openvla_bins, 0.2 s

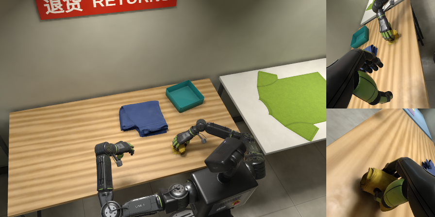R 119 261 1932, -14 65 75, -93 16 -32, 23, tips 16 36 121, 21 70 125, 4 77 125, -12 80 122, -28 81 110. L -206 268 1598, -1 59 80, -74 53 -41, 59, tips 15 -10 125, 21 -84 125, 4 -84 125, -13 -85 121, -28 -87 110. Base. Camera 1673, 8 -64 -77

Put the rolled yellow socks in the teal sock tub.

129 128 127 128 128 128 36 128 125 129 128 128 129 128 126 128 128 123 128 128 123 128 128 128 128 128 128 128 158 128 128 128 128 128 128 128 128 128 128 128 128 128 128 128 128 128 128
